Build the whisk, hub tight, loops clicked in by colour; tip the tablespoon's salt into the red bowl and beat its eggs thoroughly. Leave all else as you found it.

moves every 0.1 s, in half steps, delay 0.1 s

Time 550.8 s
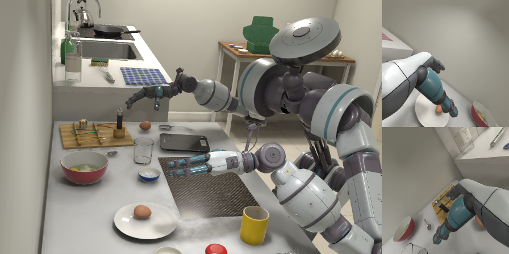C522 R462660709466541415409510541119t521486652i530630654m506630655e604681781 L511642541415538537547520586119t521513652i530370654m506370654e659689504

hold
L500498500
L500494500e495512513
R500502500 L500490500e490522524
Re505494497 L500488500e488520528
Re505492497 L500484500e490512527
Re507488495 L500476500e490506527
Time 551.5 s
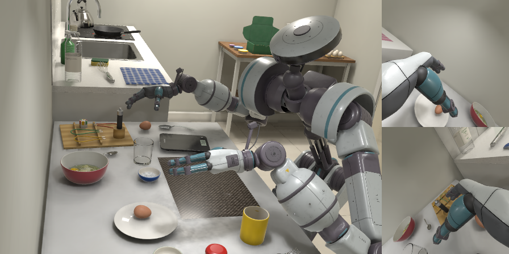C522 R462660709466541415409510541119t521486652i530630654m506630655e605680780 L512640541415538538547520586119t521513652i530370654m506370654e658692508

Re508486494 L500474500e490500527
Re509486491 L500472500e490496527
Re509484491 L500466500e489492525
Re510482490 L500464500e490488524
R500502500e510478490 L500460500e490482524
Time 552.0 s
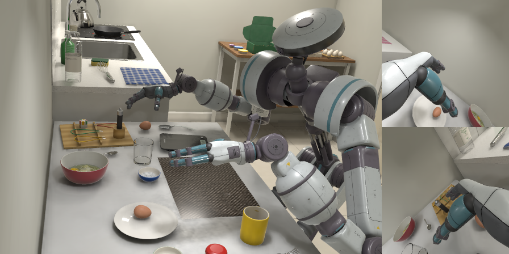C522 R462660709466540415409510541119t521486652i530630654m506630655e607677779 L512632541415538538547520586119t521513652i530370654m506370654e655692515

Re512478489 L500458500e489480523
Re512478489 L500458500e489478523
Re512478489 L500456500e488476521
Re511476487 L500452500e488474521
Re511474487 L500454500e488472521
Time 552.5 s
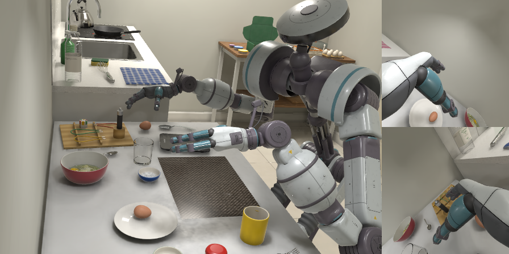C522 R462660709466540415409510541119t521486652i530630654m506630655e610671776 L512621541415538538547520586119t521513652i530370654m506370654e651686520

Re511474487 L500454500e488470521
Re511474487 L500454500e490470520
Re511474487 L500454500e490468520
Re509474489 L500454500e491468521
Re509474489 L500454500e494468522
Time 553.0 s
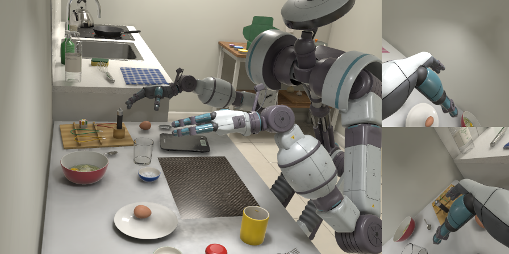C522 R462660709466540415409510541119t521486652i530630654m506630655e612664773 L512609541415538538547520586119t521513652i530370654m506370654e648678525

Re509472489 L500458500e496466522
R501500502e508472487 L500462500e500466524
Re506474488 L500466500e502468523
Re505478489 L500468500e498474521
R500500500e504482492 L500472500e495480521
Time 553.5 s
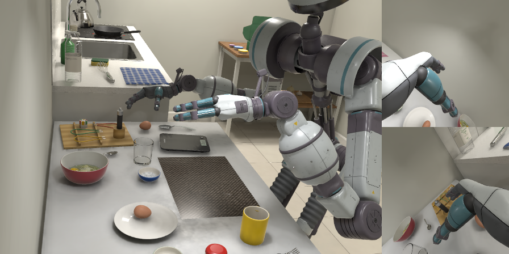C522 R462660709466540415409510541119t521486652i530630654m506630655e615657769 L512598540415538538547520586119t521513652i530370654m506370654e647669531

Re504486492 L500476500e495482521
R500496500e503488493 L500480500e497486520
Re502490496 L500484500e494490519
R500498500 L500490500e493496517
Le493502517
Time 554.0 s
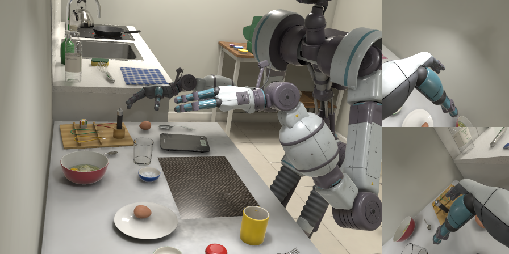C522 R462660709466540415409510541119t521486652i530630654m506630655e616654768 L512592540415538538547520586119t521513652i530370654m506370654e646665536

hold
hold
L500498500
hold
hold
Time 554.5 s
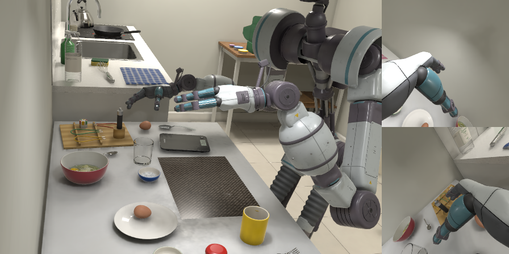C522 R462660709466541415409510541119t521486652i530630654m506630655e616653767 L512592541415538538547520586119t521513652i530370654m506370654e646666539

R499498498
R499498496 B500499499
R499500488 B500498497
R498500484500498500500 B500498495
R497500478 B499497493
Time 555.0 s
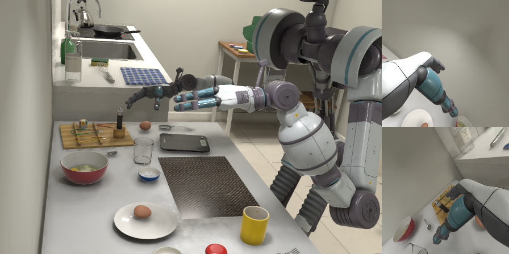C522 R462660709466541415409510541119t521486652i530630654m506630655e616654767 L511592541415538538547520586119t521513652i530370654m506370654e645666539

R496498471500496500500 B499495491
R498498462500494500500 B499494489
R494500457500494500500 B499493488
R495502452500494500500 B499492486
R496500444500494500500 B498491484
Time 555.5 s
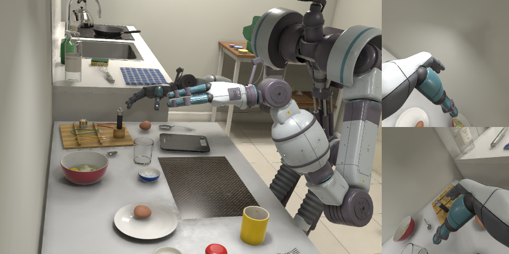C522 R462660709466541415409510541119t521486652i530630654m506630655e615656768 L506592548417538541550520584119t521513652i530370654m506370654e640666541

R497498441500494500500 B498490482
R496498436500492500500 B498489481
R494500433500492500500 B498489479
R493500429500490500500 B498488478
R494498423500490500500 B498488477
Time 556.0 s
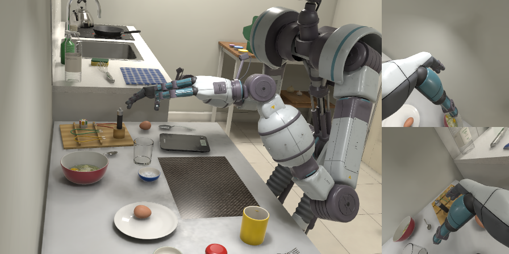C522 R462660709466541415409510541119t521486652i530630654m506630655e614661769 L497592561420538546556520581119t521513652i530370654m506370654e630666546

R495498420500490500500 B498487477
R495500420500490500500 B498487476
R493500419500490500500 B498486476
R494500416500490500500 B497486475
R494500416500490500500 B497486475
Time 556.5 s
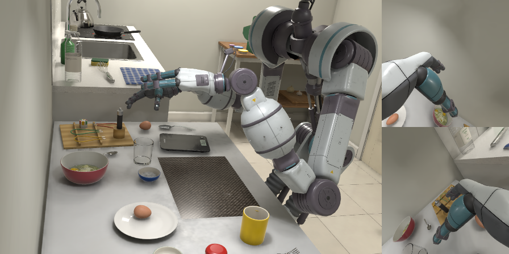C522 R462660709466541415409510541119t521486652i530630654m506630655e612667771 L486592580424538553562520576119t521513652i530370654m506370654e617666553

R494498416500490500500 B497486474
R496498415500490500500 B498486475
R495500417500490500500 B498487475
R493500419500490500500 B498487476
R495500420500490500500 B497487476
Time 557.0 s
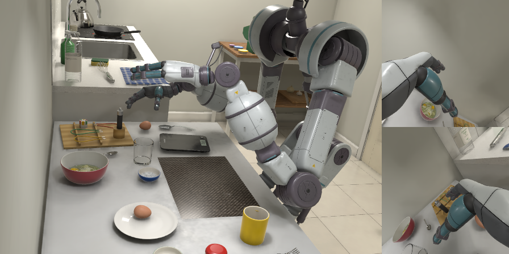C522 R462660709466541415409510541119t521486652i530630654m506630655e610674771 L477592600429538559569520570119t521513652i530370654m506370654e605666561

R495500425498490501500 B498487477
R496500429498490501500 B498488478
R494498430500492500500 B498489479
R495500435502492499500 B498489481
R496498439500492500500 B498490482
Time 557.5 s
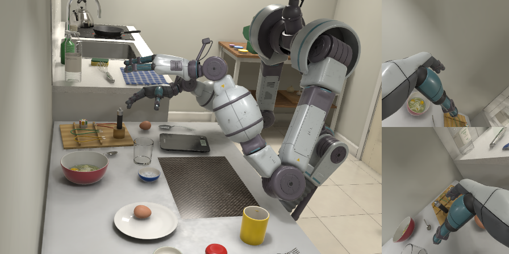C522 R462660710466540415409510541119t521486652i530630654m506630655e609678771 L470592619434538565574520564119t521513652i530370654m506370654e594666570

R496500446500494500500 B498491484
R495500452500494500500 B499492485
R497500455500494500500 B499493487
R496500461 B499494488
R497500468500496500500 B499495490
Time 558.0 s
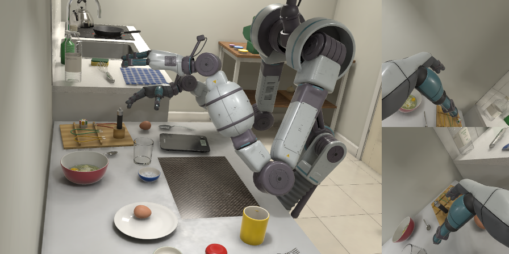C522 R462660710466541415409510541119t521486652i530630654m506630655e608680770 L466592633438538569578520559119t521513652i530370654m506370654e587666577

R498498477 B499496492
R498500484500498500500 B500497495
R499500488 B500498497
hold
R500500497
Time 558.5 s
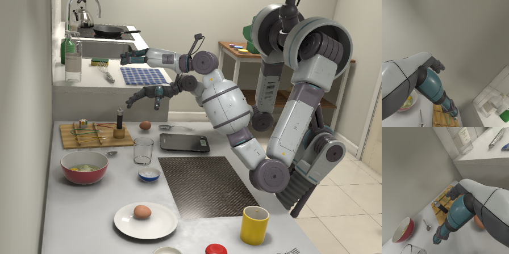C522 R462660710466541415410510542119t521486652i530630654m506630655e608681770 L465592639440538570579520557119t521513652i530370654m506370654e585666580

hold
hold
hold
hold
Ri499500500m500492500
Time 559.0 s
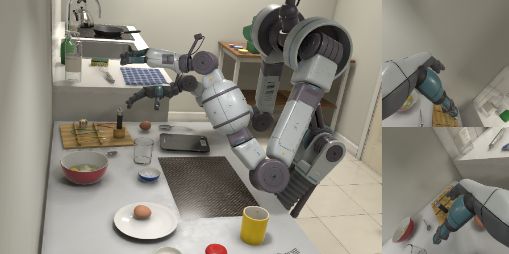C522 R462660710466541415410510542119t521486652i530630654m506630655e608681769 L465592639440538570579520557119t521513652i530370654m506370654e585666580

Ri496500500m500468494
Ri493500499m501438471
Ri493500499m502436445
Rm502461452
hold
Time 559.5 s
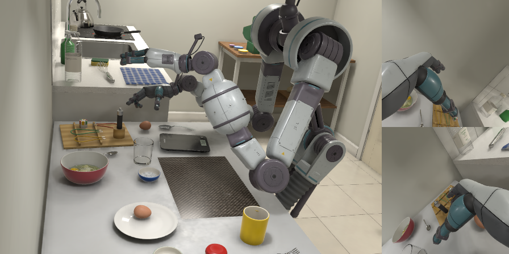C522 R462660710466541415410510542092t521486652i523629653m507568626e608681769 L465592639440538570579520557119t521513652i530370654m506370654e585666580

Rm501497491
Rm501499493
hold
hold
hold
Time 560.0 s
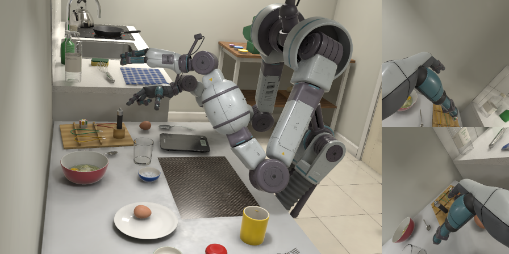C522 R462660710466541415410510542085t521486652i522629653m509555594e608681769 L465592639440538570579520557119t521513652i530370654m506370654e585666580

hold
Li499500500m500503500
Li497500500m500524497
Li494500500m501558479
Li493500499m502568450
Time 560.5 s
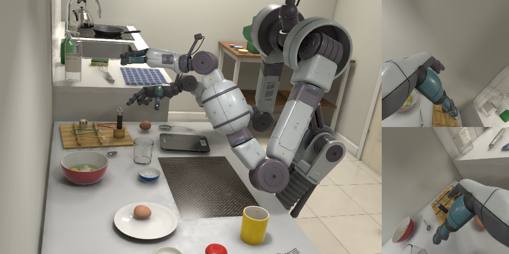C522 R462660710466541415410510542085t521486652i522629653m509555593e608681769 L465592639440538570579520557119t521514652i529370654m506377654e585666580

Lm502547445
Lm502518462
Lm501503485
Lm500501495
Lm500500498
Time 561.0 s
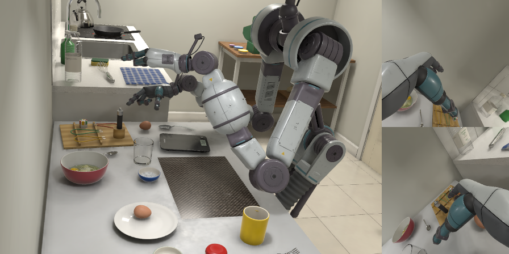C522 R462660710466541415410510542085t521486652i522629653m509555593e608681769 L465592639440538570579520557083t521514652i522374654m508445595e585666580

hold
hold
hold
Ri500498501 L500502500i499501500
R496494501503500498500t500504501i500489502 L499508506t500497501i499504500
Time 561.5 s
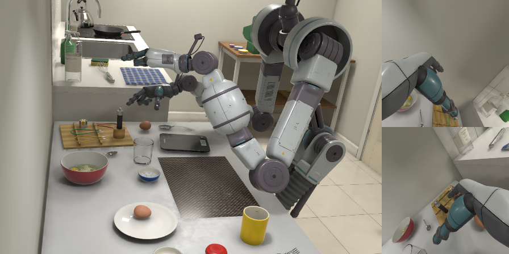C522 R462660710466541415410510542085t521486652i522629653m509555593e608681769 L465592639440538570579520557083t521514652i522375654m508446593e585666580

R491486504508500497500t500507502i500486502 L497516512499500498500t500493501i500507500
R483472507514498495500t500510501i500486501 L492530520499500496500t500490501i500507499
R475464510520498493500t500510501i500489500 L489544530498500494500t500489501i500507499
R468452510526498491500t500511500i500490500 L488558538499502491500t500490500i500507499
R463446514531498488500t500510500i500489500 L487566544499502491500t500490500i500508500
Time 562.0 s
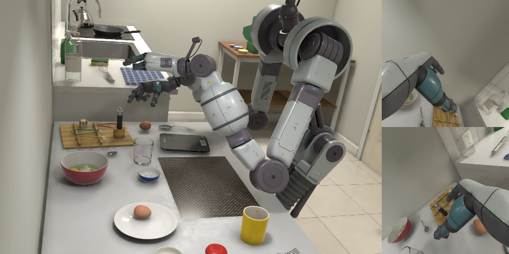C522 R459655711468549419410509542066t522497654i522612655m509555593e599681772 L463597643441540570580519557067t522503653i521386655m508446593e585668583

R460444514533496488500t500509500i500489500 L485568545497502490500t500489500i500510500
R458450513532496490500t500509500i500489500 L485570548497502490500t500489500i500511500e507516530
R448464510531498488500t500509500i500496500 L485568548497500490500t500489500i500511500e507514530
R440476506531498488500t500509500i500496500 L487570547497500490500t500490500i500505500
R431490503532498490500t500509500i500497500 L487566547497502492500t500490500i500505500
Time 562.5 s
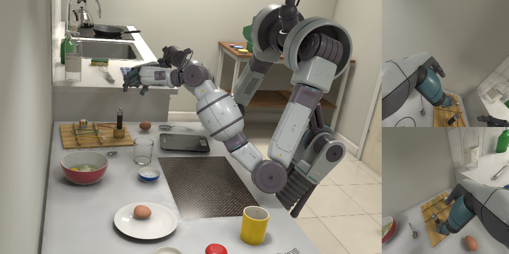C522 R448644715475572435409506542044t522511654i522596655m509555593e569674779 L460615655445546570582512556043t522487653i521401655m508446593e588672592

R424504500533496488500t500503500i500499500 L485570545499502491500t500499500i500505500
R417510498532496490500t500507499i501489499m500500499 L485570545497502490500t501488499i502517498m500500497
R416512496532498490500t500500499i500499500m499500500 L487568547497502490500t499500500i500501500m500501500
R416516496532498490500t500503500 L485568545497500492500t500499500i500499500m500500501e501510529
R418516495532498490500t500502500m500500501 L485566545497500492500t500502500i499493501
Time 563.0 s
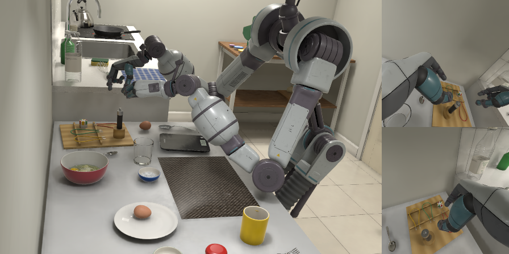C522 R429645716485589458409504541030t522521653i522589655m509554592e542662779 L456633667451552570584506554024t522475653i523414654m509446591e589676601

R420520495529498489500 L484564539498500494500
R422526494527498490500e431452476 L482562537500502493500e496500508
R429540494526498491500 L481560536e488492487
R435552492524498495500 L480558534498500497500e488494494
R444570491519498496500 L482560533498500497500e496502515
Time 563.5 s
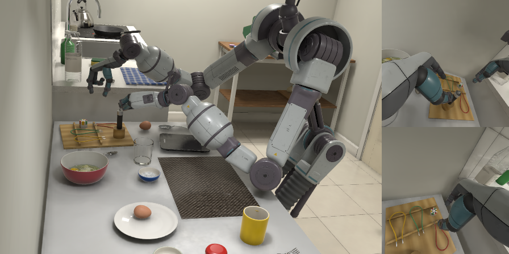C522 R409651715495598482408502539031t522523653i522593655m509554593e522649773 L451650677454555570584502554030t522477653i522407655m508446593e588677605

R453576492517498496500 L482556533e490498507
R460576492515500497500 L482550530500500497500e483492490
R464566491513500498500 L485542523e484494492
R475548493509498499500 L489530515
R487532495504498499500 L494520512499500498500
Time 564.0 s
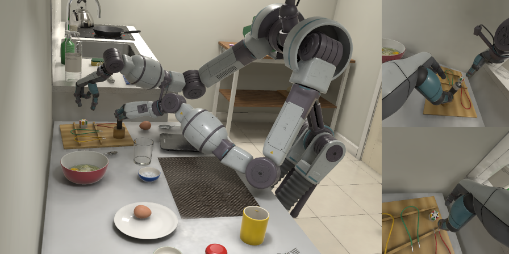C522 R397669714500600498408501539031t522523653i522593655m509554593e516646765 L446664685455557569584501554030t522477653i522407655m508446593e585676605

R496516498 L497508507
R499506498
hold
hold
hold
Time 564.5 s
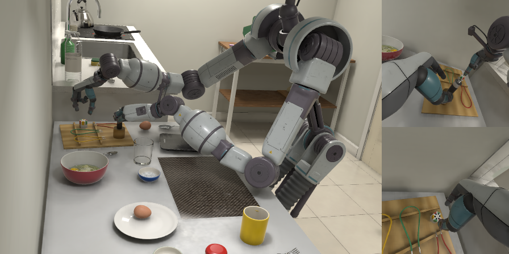C522 R395673714500600500408500538031t522523653i522593655m509554593e515646763 L445667686456558569584500554030t522477653i522407655m508446593e585676606

hold
Le484484467
L500498500e470470438
Le461460425
Le459456429
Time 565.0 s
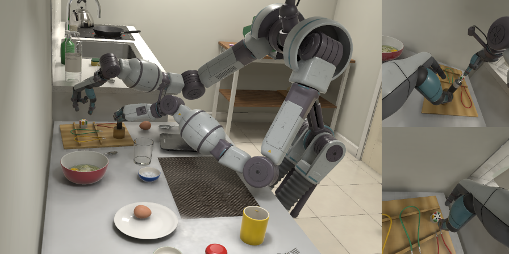C522 R395673714500600500408500538031t522523653i522593655m509554593e515646763 L445666686456558569584501554030t522477653i522407655m508446593e582673600

Le457452430
L498498501e455450434
L500500500500502500500e456448438
L500498500e456444443
Le456442448
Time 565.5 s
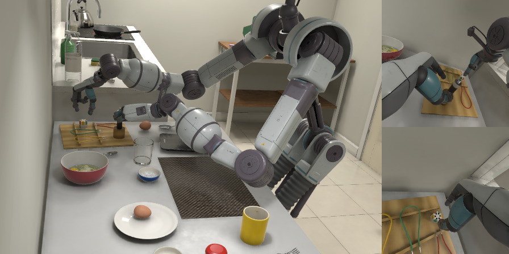C522 R395673714500600500408500538031t522523653i522593655m509554593e515646763 L445667686455557569584501554030t522477653i522407655m508446593e571662583

Le453440452
Le453440455
L498498501e459442463
Le474462477
hold
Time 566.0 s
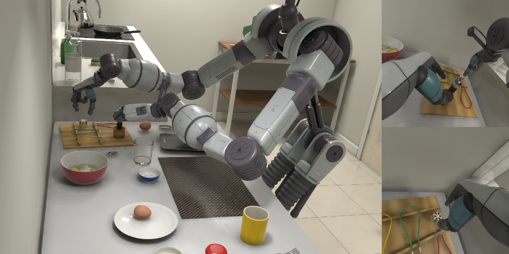C522 R395673713500600500408500538031t522523653i522593655m509554593e515646763 L445667686455557569584501554030t522477653i522407655m508446593e561647572

hold
hold
hold
R500506500 L498504501
R499514498 L496506505
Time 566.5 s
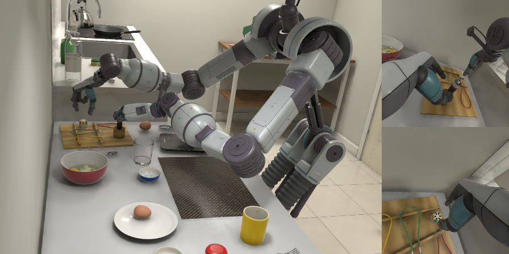C522 R395673713500600500408500538031t522523653i522593655m509554593e515646763 L445666686456557569584500554030t522477653i522407655m508446593e559645571

R500526497500502500500 L493510510
R500532497 L488512514
R499536496 L486514515
R498534497 L486514518
R499534498 L487514517
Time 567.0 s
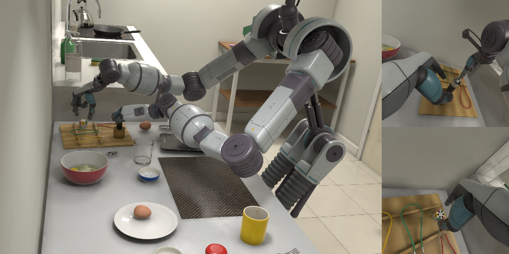C522 R395680713500600500408500539031t522523653i522593655m509554593e517648762 L443669689456558569584500554030t522477653i522407655m508446593e558647574

R500530500 L490512517e492502516
R500526500 L492512516e490502514
R500522500 L492512513
R502520499 L494512512
R500508500 L493508510
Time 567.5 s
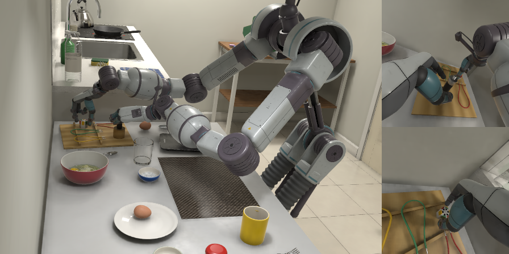C522 R395687713500600500408500539031t522523653i522593655m509554593e518650761 L440673693456558569584500554030t522477653i522407655m508446593e556648578

R500504500 L494506509
L496506505
hold
hold
Ri500502500
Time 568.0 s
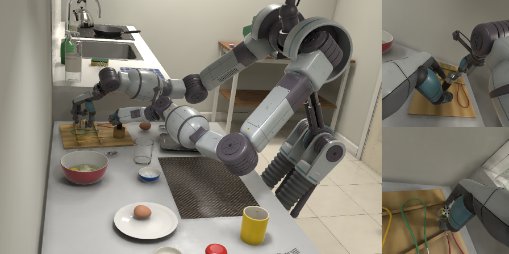C522 R395688713500600500408500539030t522523653i522592655m509554593e519650761 L439674695456558569584500554030t522477653i522407655m508446593e555649581

hold
Lt500497500i500502500
Lt500494500i501506500
hold
Lt499496500i500506500
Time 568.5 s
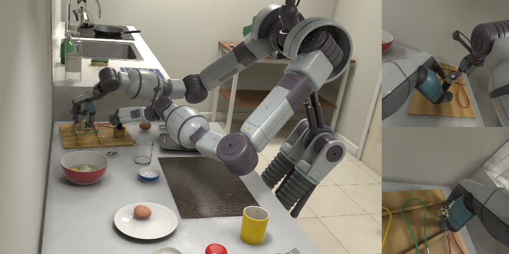C522 R395688713500600500408500539030t522523653i522592655m509554593e519650761 L439674695456558569584500554026t522474653i522409655m508446593e555649580

Lt499496500i500505500
Ri499502500 Li500505500
Ri499503500 Lt500496500i501506500
Lt500496500i500506500
Lt500496500i500506500
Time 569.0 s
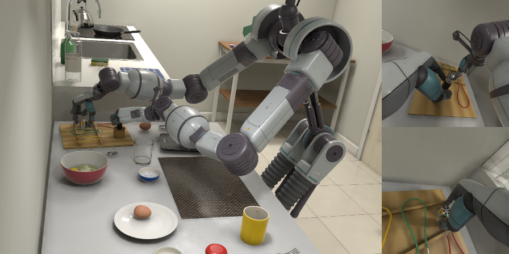C522 R395688713500600500408500539030t522523653i522593655m509554593e519650761 L439674695456558569584500554016t521468653i523418655m508446593e555649580

Lt500496500i501506500
Lt500496500i501506500
Lt500499500i500502500
Lt501487497i502513496m500500498
Lt502474492i504525490m500501496
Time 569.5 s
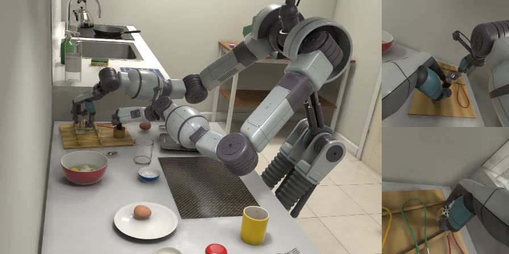C522 R395688713500600500408500539030t522523653i522593655m509554593e519650761 L439674695456558569584500554010t521465654i524424656m508446593e555649580

Lt504465487i506533485
Ri499503500 L498500501m500500496
Lt504465487i506533485m500500496
Lm500500496
Lm500500496
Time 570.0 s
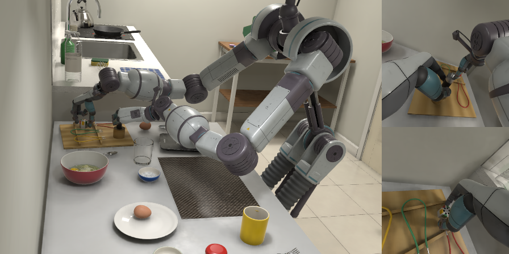C522 R395688713500600500408500539030t522523653i522593654m509554593e519650761 L439674695456558569584500554006t521463653i525426655m509446588e555649581

Rt500502500i500501500
Rt500505500i501496500 Lt504466487m500500496
hold
Rt500504500i501496500 Lm500500496
Rt500504500i500496500
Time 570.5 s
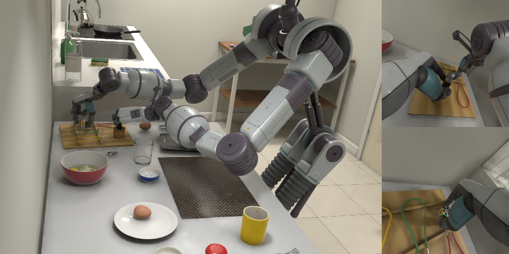C522 R395688713500600500408500539025t522526653i522590654m509554593e519650761 L439674695456558569584500554006t521463653i525426655m509446582e555649581

Ri500496500 Lm500499498
Rt500503500i500496500
Rt499504500i500496500
Ri500496500
Rt499504500i500496500
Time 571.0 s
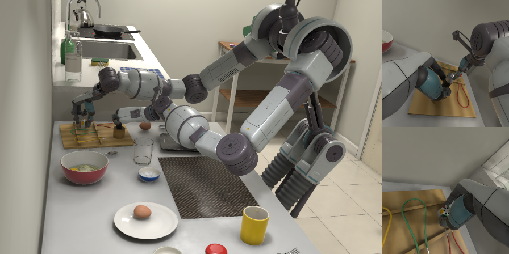C522 R395688713500600500408500539018t522531653i523585655m509554593e519650761 L439674695456558569584500554007t521463653i525426655m509445579e555649581

Rt500504500i500496500
Rt501504499m500500499
R500502500t502511497i502489497m500500496
Rt502519494i503482494 Lt505466487m500499500
Rt502520495i503481494m500500496
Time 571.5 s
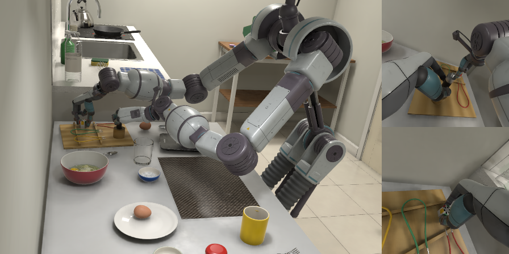C522 R395688713500600500408500539014t521534653i523582655m509555592e519650761 L439674695456558569584500554007t521463653i525426655m509445579e555649581

Rt502521494i503481494m500500496
Rm500500496
Rm500500496
Rm500500496
hold
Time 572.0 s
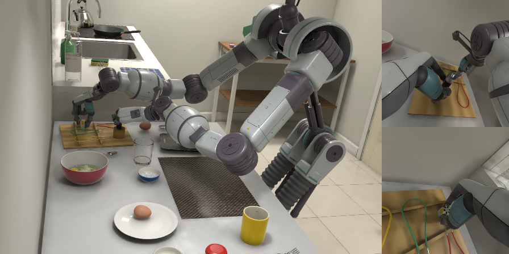C522 R395689713500600500408500539013t521535653i523581654m509555585e519650761 L439674695456558569584500554007t522463653i525426655m509444579e555649581

R500494500m500500496
R500484500
R500468500
R503454498500496500500m500501498e490486514
R508436497500486500500
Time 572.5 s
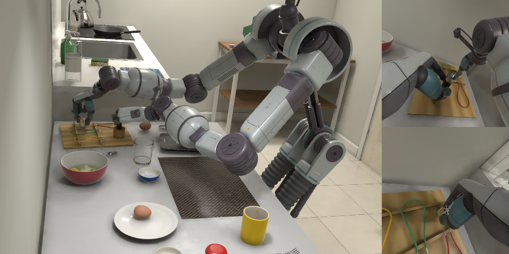C522 R395685713500600500408500539013t521535653i523581654m509555580e518650761 L439674695456558569584500554007t522463653i525426655m509444579e555649581

R512422496500478500500
R518414494500468500500
R525412490499460498500
R532420490500450497500
R538432485499442498500
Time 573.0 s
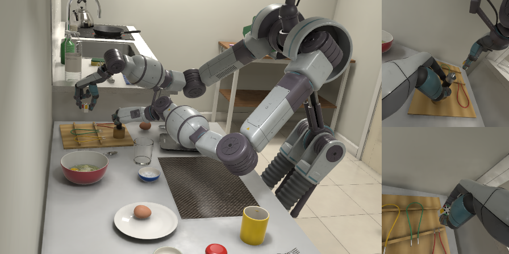C522 R399666711499600500402499517013t521535653i523581654m509556579e516645769 L439674695456558569584500554007t522463653i525426655m509444579e555649581

R544444483499436498500 Lt506466487
R547450483499432498500e505474558
R546452482499428498500
R546458482499428498500
R546466482498428497500
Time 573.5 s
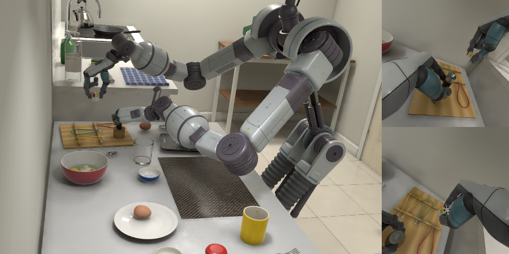C522 R410651707499600501408500461013t521535653i523581654m509556579e517639783 L439674695456558569584500554007t523463653i525426655m509444579e555649580

R544476483498430497500
R540486484498430497500
R538496485498428497500 Lt505469489i505530487m500500499
R537502486498428497500 Lt505466487i505534485
R538506485499428498500 Lt504471490i505528489
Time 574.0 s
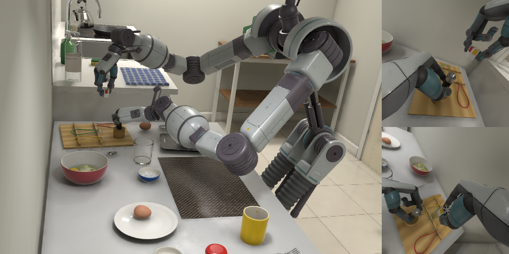C522 R421645703499600501449500414013t521535653i523581654m509556579e515633788 L439674695456558569584500554007t523463653i524426655m509444579e555649581

R538506485499430498500 Lt504478493i504521492m500499498
R537506483500430497500 Lt502484496i501516495m500499499
R537504483500428497500 Lt502480494i500520493
R536506484500430497500 Lt502483496i501516495m500501501
R532506487500436497500 Lt503483495
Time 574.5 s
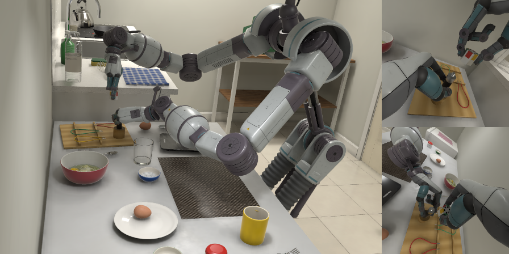C522 R431646699499600500510500401013t521535653i523581654m509556579e510630784 L439674695456558569584501554009t523464653i524426655m509443577e555649581

R530504486500442497500
R523502491500456497500e478478484 Lm500500501
R515504494500472497500e484470502
Re490478507
R503500500502496499500
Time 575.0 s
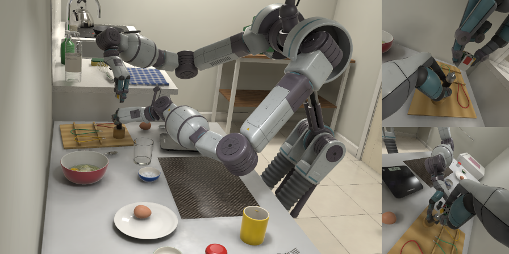C522 R438647696499600500552500415013t521535653i523581654m509556579e505625779 L439674695456558569584501554008t523463653i524425655m509444578e555649581

R500502500
Lt502482495i503518494
R500500500500498500500t504520494 Lt502476492i504523491
R500500500500484500500
R502500499500468500500e479472488
